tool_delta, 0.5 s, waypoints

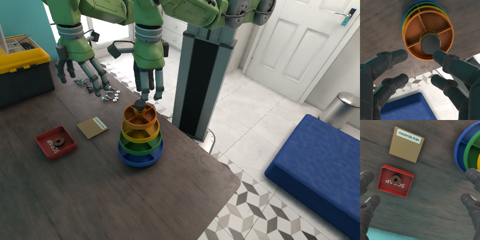R -257 377 516, 0 100 0, 92 0 -38, 113, tips 19 -65 146, 18 65 147, -18 65 146, -18 -65 147. L -50 328 439, -1 100 0, -36 0 93, 31, tips 19 23 147, 18 -23 146, -18 -23 147, -18 23 146. Base. Camera 632, 9 69 71, 99 -12 0

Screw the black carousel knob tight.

R500501500500500500501t500500500i500500501m500500500r500499500 L432438481500499500499t500501500i500499500m500500499r500500500
